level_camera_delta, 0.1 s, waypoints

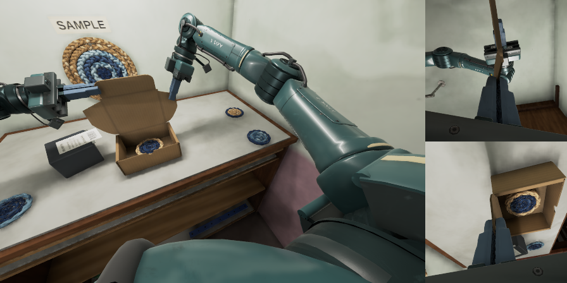R -145 219 494, -41 89 -21, 45 0 -89, 2. L -322 153 390, 90 0 44, -40 -39 83, 3. Base. Camera 395, 0 66 75, 100 0 0

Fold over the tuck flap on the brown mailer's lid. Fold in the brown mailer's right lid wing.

R500500501499501500502 L502504495518500509502 B500500500
